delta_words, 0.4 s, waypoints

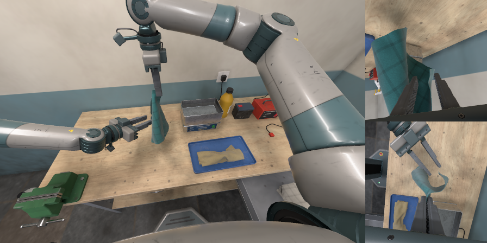R -97 294 422, 0 100 0, -14 0 99, 2. L -178 466 428, 51 41 76, -83 0 56, 40. Base. Head -8 48. Camera 1581, 0 75 67, 100 0 0

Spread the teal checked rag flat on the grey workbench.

R right 0 open 3 L left 1 down 12 away 17 close 2 B500500500
